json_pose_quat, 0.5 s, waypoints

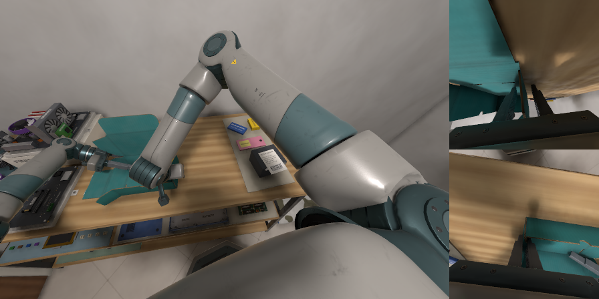R 511 34 45, 47 -13 -87, 26 96 0, 9. L 653 184 19, -27 -80 -53, 96 -26 -9, 40. Base. Head -24 50. Camera 125 -29 607, 58 -26 -77, -40 -92 0
{"right": {"position": [0.511, 0.034, 0.045], "rotation": [0.249, 0.129, 0.959, -0.033], "gripper": 0.009}, "left": {"position": [0.653, 0.184, 0.019], "rotation": [0.263, 0.681, 0.549, -0.406], "gripper": 0.040}, "base": [0.000, 0.000, 0.000], "head": [-0.415, 0.877]}

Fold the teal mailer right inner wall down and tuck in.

{"right": {"position": [0.512, 0.034, 0.045], "rotation": [0.249, 0.129, 0.959, -0.034], "gripper": 0.004}, "left": {"position": [0.667, 0.226, 0.051], "rotation": [0.287, 0.648, 0.586, -0.394]}}
